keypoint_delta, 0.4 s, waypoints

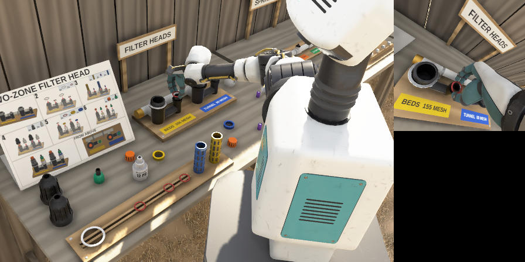R -21 872 1251, 0 100 0, -56 0 83, 30, tips 15 23 124, 23 68 126, 6 69 125, -10 41 63, -21 39 57. Base. Camera 987, 4 65 76, 100 -6 0

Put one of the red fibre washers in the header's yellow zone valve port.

R501509508492500512509500488t500503500i500499500m500498499r500500500l500500500 B500500500
